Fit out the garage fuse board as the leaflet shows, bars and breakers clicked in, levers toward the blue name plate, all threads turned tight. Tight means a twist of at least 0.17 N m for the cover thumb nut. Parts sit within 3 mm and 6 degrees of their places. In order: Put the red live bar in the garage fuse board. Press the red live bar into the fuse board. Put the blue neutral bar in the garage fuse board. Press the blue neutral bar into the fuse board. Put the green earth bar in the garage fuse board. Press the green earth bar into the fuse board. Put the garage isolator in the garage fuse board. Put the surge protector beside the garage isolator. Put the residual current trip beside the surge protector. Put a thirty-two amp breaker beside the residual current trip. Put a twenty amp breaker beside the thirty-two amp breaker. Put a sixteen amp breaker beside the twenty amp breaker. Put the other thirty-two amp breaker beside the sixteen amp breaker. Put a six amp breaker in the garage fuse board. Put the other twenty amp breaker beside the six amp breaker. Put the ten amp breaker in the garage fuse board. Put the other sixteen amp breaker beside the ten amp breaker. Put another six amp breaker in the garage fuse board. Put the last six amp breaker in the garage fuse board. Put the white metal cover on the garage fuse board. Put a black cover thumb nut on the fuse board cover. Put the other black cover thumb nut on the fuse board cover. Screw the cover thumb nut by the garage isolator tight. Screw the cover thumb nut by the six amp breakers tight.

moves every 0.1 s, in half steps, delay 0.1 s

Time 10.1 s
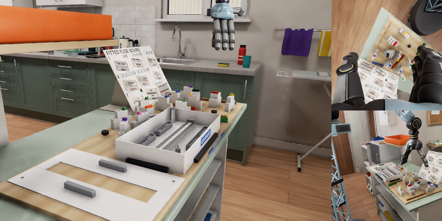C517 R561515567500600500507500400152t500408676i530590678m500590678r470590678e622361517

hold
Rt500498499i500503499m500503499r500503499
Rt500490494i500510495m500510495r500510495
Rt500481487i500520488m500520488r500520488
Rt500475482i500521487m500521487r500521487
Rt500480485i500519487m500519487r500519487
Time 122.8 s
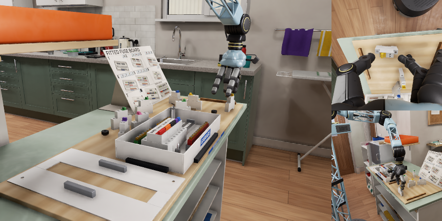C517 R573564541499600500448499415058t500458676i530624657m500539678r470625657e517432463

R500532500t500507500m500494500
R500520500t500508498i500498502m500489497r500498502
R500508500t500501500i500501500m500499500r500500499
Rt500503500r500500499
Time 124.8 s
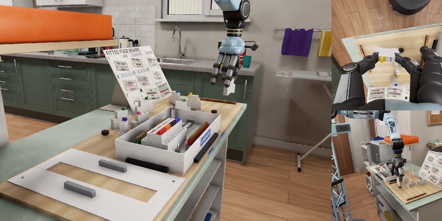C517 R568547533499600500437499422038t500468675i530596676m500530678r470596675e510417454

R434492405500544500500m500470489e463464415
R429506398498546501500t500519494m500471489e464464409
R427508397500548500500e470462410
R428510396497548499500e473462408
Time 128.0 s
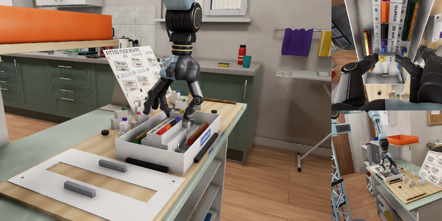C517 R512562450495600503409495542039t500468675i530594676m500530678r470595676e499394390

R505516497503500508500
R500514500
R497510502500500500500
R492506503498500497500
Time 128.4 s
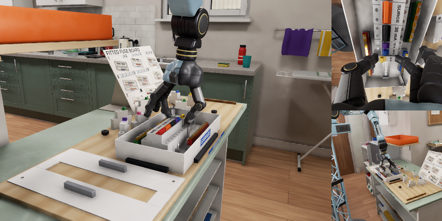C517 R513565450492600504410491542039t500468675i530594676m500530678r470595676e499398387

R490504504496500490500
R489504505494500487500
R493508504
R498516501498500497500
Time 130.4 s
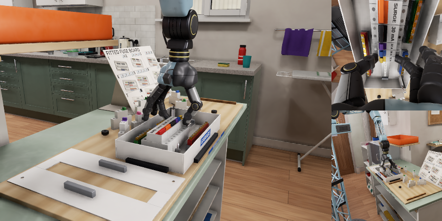C517 R511566451499600501409499542040t500467676i530594676m500530678r470595676e499394396

R500480500
R497464499500496500500t500500499m500500499
R494448499500490500500t500500499i500502499m500501499r500502499e508452486
R487444499500480500500t500495500i500510495m500506500r500510495e509452480
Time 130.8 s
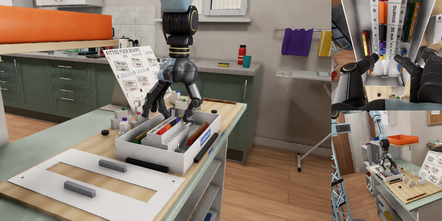C517 R511561451499600501409498540042t500466675i530594676m500531678r470595676e499388395

R478452499498470501500t500491500i500516492m500509500r500516491e508462486
R467470497497456502500t500488501i500521488m500511501r500517490e504482481
R458490500498442504500t500490500i500515490m500510500r500514491
R450502498499432506500t500494500i500513490r500511492
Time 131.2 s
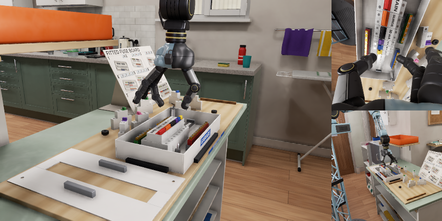C517 R505552450497600499401497517061t500457676i530613666m500541678r470612667e500384391

R445506499500426507500t500497500i500508493r500509493
R440506498501422509500i500506495m500501500r500507495
R440508498501420509500r500505496e497530480
R442508498502422511500i500502499e497532480
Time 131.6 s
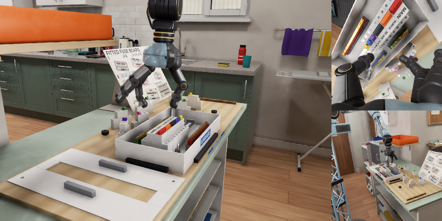C517 R494553450493600497407492465069t500453676i530623658m500545678r470623658e500389387

R441506497500422512500r500501499e498528485
R444504497503426512500e498528489
R448506500503430512500e498526489
R454506498504438510500
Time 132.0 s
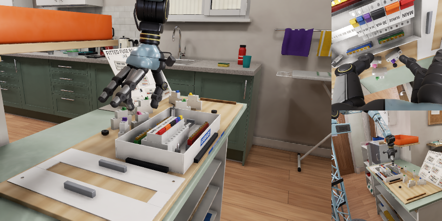C517 R483555449489599493439487422069t500453676i530625657m500545678r470625657e500394384

R458504500504444510500
R464504499504452510500
R469504500503460508500
R476506499504466507500
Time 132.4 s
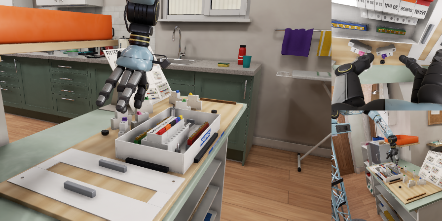C517 R474555449486599490473487405069t500453676i530625657m500545678r470625657e499398384

R481508500503474505500
R486512500502482503500
R491516501501490502500
R496518500501494502500
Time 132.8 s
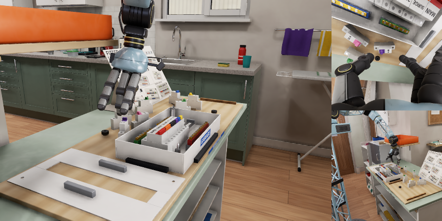C517 R471558449485598490490488401069t500453676i530625657m500545678r470625657e499401384

R497518499
R500514500
hold
hold
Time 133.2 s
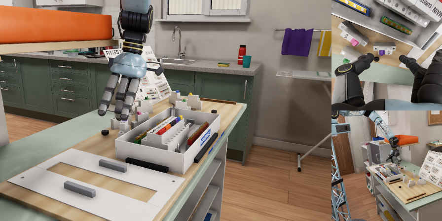C517 R470561449485598490492488401069t500453676i530625657m500545678r470625657e499404384

hold
hold
hold
R500510500t500503500m500497500
R500520500t500507500m500493500
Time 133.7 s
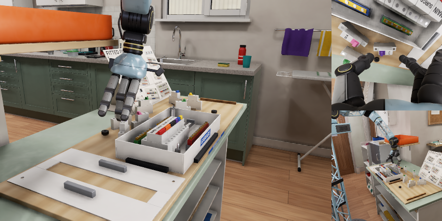C517 R470561449485598490492488401069t500453676i530625657m500545678r470625657e499404384

R500532500498500501500t500510500m500490500
R498536501t500512500m500489500
R501532502t500508500m500493500e497528507
R500520500t500507499i500498501m500489498r500497502
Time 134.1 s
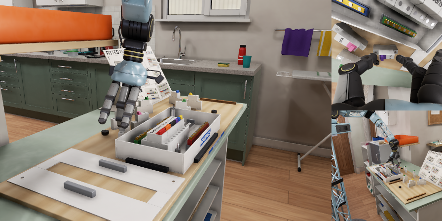C517 R470568449485598489492487401046t500464676i530625657m500534678r470625657e499409387

R499508498t500501500i500500499m500499500r500500501
Rt500503500i500501499m500501500
Rt500508498i500500501m500488497r500499501
R502504499497500499500t500519495i500495504m500470490r500494505
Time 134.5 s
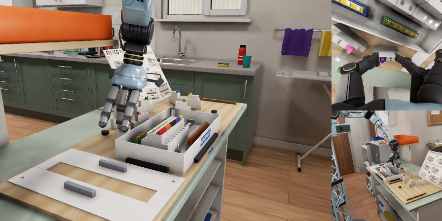C517 R470569449484598489492488401042t500467675i530625657m500532678r470624658e499410386

Rt500528490i500493506m500456481r500493506
Ri500490508r500492506
Rt500528490i500493505r500492506
R499502498t500527491i500495503m500460483r500492506
